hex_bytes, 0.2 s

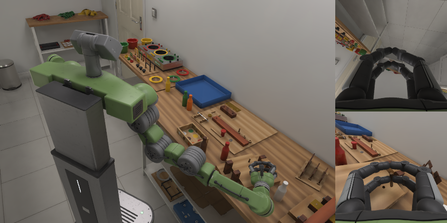R 480 842 745, 38 15 91, 90 -31 -32, 0, tips 18 -8 130, 18 5 130, -18 9 131, -18 -9 131. L -612 774 1421, -2 71 71, -86 35 -38, 0, tips 18 8 146, 18 -5 146, -18 -6 146, -18 7 146. Base. Camera 961, 2 59 80, 100 -4 0

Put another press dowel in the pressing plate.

7F57EA80A7B9924A61FFF800800800800800800800800800800800800800800800800800800FFF800800800800800800800800800800800800800800800
